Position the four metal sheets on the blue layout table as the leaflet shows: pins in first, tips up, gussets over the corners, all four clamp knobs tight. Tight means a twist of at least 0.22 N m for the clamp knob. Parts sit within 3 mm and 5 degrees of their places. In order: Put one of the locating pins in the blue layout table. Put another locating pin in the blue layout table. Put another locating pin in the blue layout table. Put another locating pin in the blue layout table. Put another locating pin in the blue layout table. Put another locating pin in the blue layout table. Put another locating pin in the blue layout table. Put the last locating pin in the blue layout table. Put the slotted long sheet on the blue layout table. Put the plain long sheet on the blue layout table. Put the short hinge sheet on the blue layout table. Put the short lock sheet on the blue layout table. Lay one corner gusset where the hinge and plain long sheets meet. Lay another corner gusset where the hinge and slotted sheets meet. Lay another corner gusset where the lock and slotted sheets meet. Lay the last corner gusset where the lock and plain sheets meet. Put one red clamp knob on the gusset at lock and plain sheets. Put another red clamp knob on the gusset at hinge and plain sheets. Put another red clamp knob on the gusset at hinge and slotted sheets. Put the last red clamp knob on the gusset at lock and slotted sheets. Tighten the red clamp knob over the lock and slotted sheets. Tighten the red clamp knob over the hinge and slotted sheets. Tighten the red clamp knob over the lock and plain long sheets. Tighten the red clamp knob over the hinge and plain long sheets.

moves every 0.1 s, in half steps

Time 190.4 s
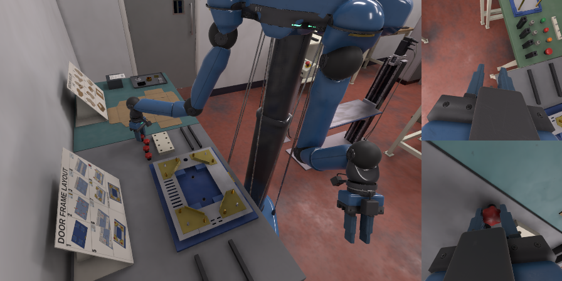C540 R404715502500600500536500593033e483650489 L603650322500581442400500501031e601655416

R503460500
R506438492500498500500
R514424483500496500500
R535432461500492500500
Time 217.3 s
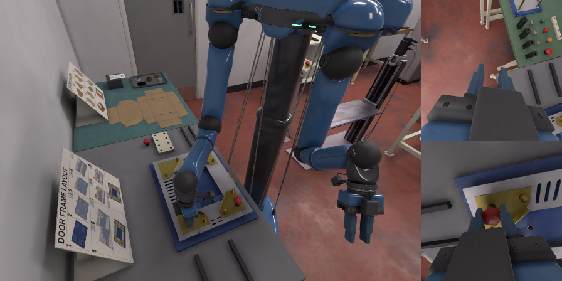C540 R483703365500600500459500591033e503645443 L603650322500581442400500501031e601655416

R499500502
hold
R499498502
hold
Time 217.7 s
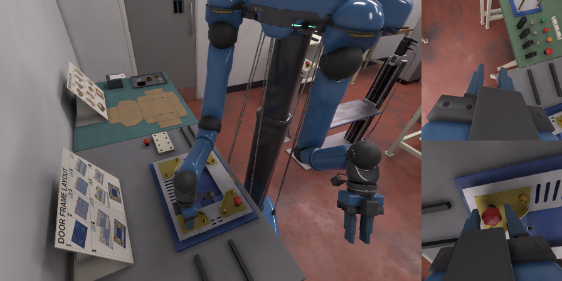C540 R483703365500600500459500591050e503645443 L603650322500581442400500501031e601655416

R500494500
R500480500
R497466503
R491462521
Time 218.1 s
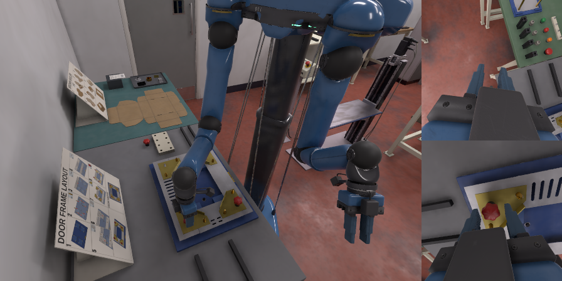C540 R483698366500600500459500591050e503645443 L603650322500581442400500501031e601655416

R477466543
R460476573
R449488596
R443496606
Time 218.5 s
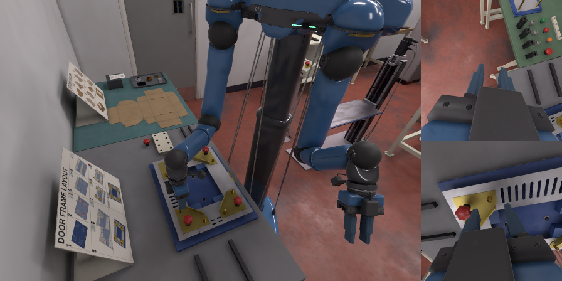C540 R473693383500600499459501591050e502650454 L603650322500581442400500501031e601655416

R440500609
R442502610
R442502610
R440500609
